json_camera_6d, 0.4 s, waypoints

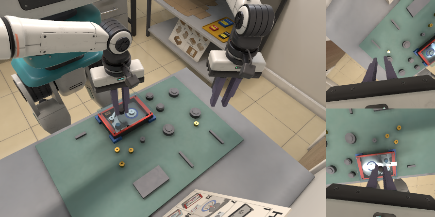R -129 2 705, -9 62 78, -92 26 -31, 16. L 164 -21 674, -9 62 78, -99 -2 -10, 24. Base. Camera 634, 9 -62 -78
{"right": {"position": [-0.129, 0.002, 0.705], "rotation": [0.390, 0.741, -0.547, -0.917, 0.257, -0.305], "gripper": 0.016}, "left": {"position": [0.164, -0.021, 0.674], "rotation": [0.045, 0.785, -0.618, -0.995, -0.020, -0.098], "gripper": 0.024}, "base": [0.000, 0.000, 0.000]}

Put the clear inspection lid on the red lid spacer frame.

{"right": {"position": [-0.129, 0.005, 0.708], "rotation": [0.394, 0.740, -0.546, -0.915, 0.261, -0.307], "gripper": 0.000}, "left": {"position": [0.164, -0.021, 0.674], "rotation": [0.045, 0.785, -0.618, -0.995, -0.020, -0.098], "gripper": 0.024}, "base": [0.000, 0.000, 0.000]}
